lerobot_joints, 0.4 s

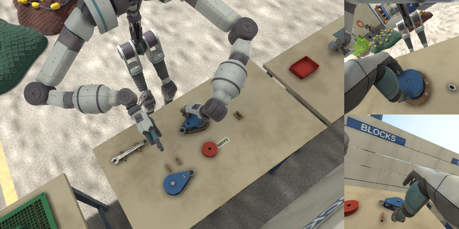R joints 32 63 -41 131 -12 -59 96, 641 -260 175, 62 18 -77, 77 -31 55, 68, tips 21 -2 153, 21 118 155, 9 55 93. L joints 82 22 -83 83 107 -92 -99, 592 -23 68, 0 0 -100, 93 36 0, 66, tips 21 -15 154, 30 -99 155, 6 -103 154. Torso joints 539. Base. Camera 1106 -381 1227, -45 20 -87, 54 84 -9
{"right_j1.pos": 31.6, "right_j2.pos": 62.6, "right_j3.pos": -41.0, "right_j4.pos": 131.2, "right_j5.pos": -11.8, "right_j6.pos": -59.5, "right_j7.pos": 96.3, "right_grip.pos": 57, "right_thumb_x.pos": 21.3, "right_thumb_y.pos": -1.7, "right_thumb_z.pos": 153.4, "right_index_x.pos": 21.3, "right_index_y.pos": 118.0, "right_index_z.pos": 154.7, "right_middle_x.pos": 8.7, "right_middle_y.pos": 54.6, "right_middle_z.pos": 92.8, "left_j1.pos": 82.2, "left_j2.pos": 22.4, "left_j3.pos": -83.0, "left_j4.pos": 82.5, "left_j5.pos": 107.1, "left_j6.pos": -92.4, "left_j7.pos": -99.5, "left_grip.pos": 56, "left_thumb_x.pos": 21.0, "left_thumb_y.pos": -14.6, "left_thumb_z.pos": 153.6, "left_index_x.pos": 29.8, "left_index_y.pos": -99.2, "left_index_z.pos": 154.9, "left_middle_x.pos": 5.6, "left_middle_y.pos": -103.3, "left_middle_z.pos": 154.5, "t1.pos": 539.5, "forward.pos": 0.0, "left.pos": 0.0, "turn_left.pos": 0.0}

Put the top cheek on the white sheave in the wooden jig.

{"right_j1.pos": 31.6, "right_j2.pos": 62.6, "right_j3.pos": -41.0, "right_j4.pos": 131.3, "right_j5.pos": -11.9, "right_j6.pos": -59.5, "right_j7.pos": 96.4, "right_grip.pos": 57, "right_thumb_x.pos": 21.2, "right_thumb_y.pos": -2.4, "right_thumb_z.pos": 153.5, "right_index_x.pos": 21.4, "right_index_y.pos": 118.7, "right_index_z.pos": 154.6, "right_middle_x.pos": 8.7, "right_middle_y.pos": 54.7, "right_middle_z.pos": 92.9, "left_j1.pos": 81.7, "left_j2.pos": 22.3, "left_j3.pos": -83.1, "left_j4.pos": 82.3, "left_j5.pos": 106.7, "left_j6.pos": -92.2, "left_j7.pos": -99.8, "left_grip.pos": 43, "left_thumb_x.pos": 23.1, "left_thumb_y.pos": -47.7, "left_thumb_z.pos": 147.6, "left_index_x.pos": 29.8, "left_index_y.pos": -76.9, "left_index_z.pos": 151.0, "left_middle_x.pos": 5.6, "left_middle_y.pos": -92.0, "left_middle_z.pos": 152.5, "t1.pos": 539.6, "forward.pos": 0.0, "left.pos": 0.0, "turn_left.pos": 0.0}
